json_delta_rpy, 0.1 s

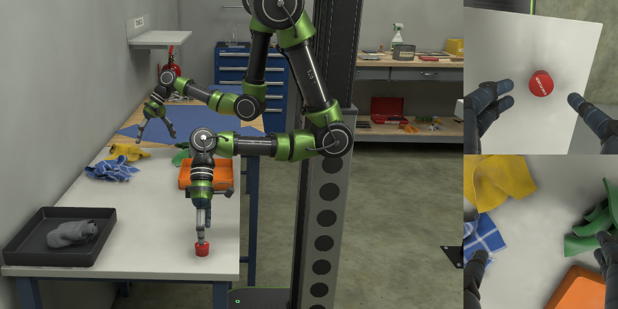R 490 -327 113, 0 1 -100, -86 -50 0, 126, tips 0 -75 145, 12 74 147, -12 74 146. L 258 306 71, 0 0 -100, 1 100 0, 66, tips 0 42 145, 12 -41 146, -12 -40 147. Base. Camera 179 1299 686, 0 -93 -37, -100 -1 1

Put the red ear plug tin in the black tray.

{"left": {"position": {"x": 0.0, "y": -0.2, "z": -1.4}}}
